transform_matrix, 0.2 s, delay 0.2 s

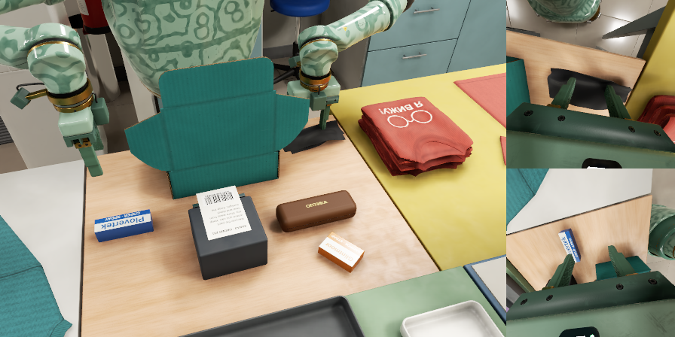R 432 -314 142, 0 3 -100, -98 19 0, 64. L 393 173 25, -2 1 -100, 21 98 0, 55. Base. Camera 1089 -288 656, -67 30 -68, 42 91 -2
right matrix: -0.191 -0.982 0.004 0.432 -0.981 0.191 0.026 -0.314 -0.026 0.001 -1.000 0.142; gripper: 0.064
left matrix: -0.978 0.206 -0.016 0.393 0.206 0.979 0.006 0.173 0.017 0.003 -1.000 0.025; gripper: 0.055
base: 0.000 0.000 0.000

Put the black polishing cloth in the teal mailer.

right matrix: -0.183 -0.983 0.003 0.503 -0.983 0.183 0.006 -0.312 -0.007 -0.002 -1.000 0.111
left matrix: -0.978 0.206 -0.017 0.394 0.206 0.979 0.006 0.173 0.018 0.002 -1.000 0.025
